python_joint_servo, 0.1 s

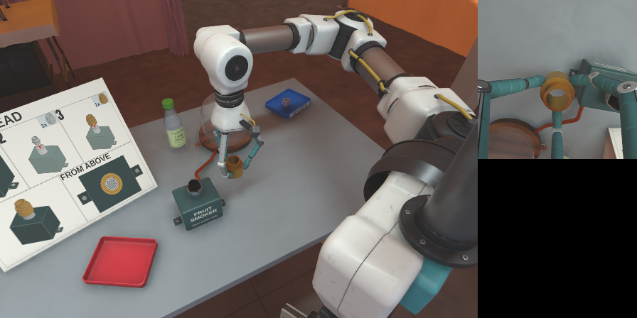R joints 97 36 -83 113 -82 98 -157, 403 -58 138, 0 0 -100, 58 82 0, 39, tips 0 -26 198, 22 13 199, -23 13 199. Torso joints 366. Base. Camera 3 272 688, 53 -46 -71, -68 -73 -4
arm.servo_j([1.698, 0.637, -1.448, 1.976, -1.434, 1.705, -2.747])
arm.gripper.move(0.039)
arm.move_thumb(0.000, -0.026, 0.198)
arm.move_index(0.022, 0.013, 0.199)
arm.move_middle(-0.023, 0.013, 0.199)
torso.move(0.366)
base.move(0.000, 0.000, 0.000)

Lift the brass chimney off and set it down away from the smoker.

arm.servo_j([1.614, 0.750, -1.492, 2.076, -1.523, 1.649, -2.684])
arm.gripper.move(0.024)
arm.move_thumb(0.000, 0.000, 0.190)
arm.move_index(-0.011, -0.008, 0.184)
arm.move_middle(0.012, -0.008, 0.184)
